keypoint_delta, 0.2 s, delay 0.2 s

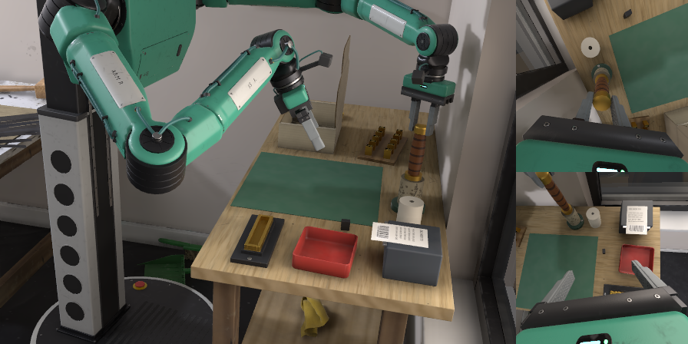R 146 479 1257, 50 87 1, 2 0 -100, 110. L 409 498 1374, -1 100 0, -73 -1 68, 33. Base. Camera 716, 2 42 91, 100 -4 0

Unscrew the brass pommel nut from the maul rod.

R500500500 L500500500489500460508501540 B500500500
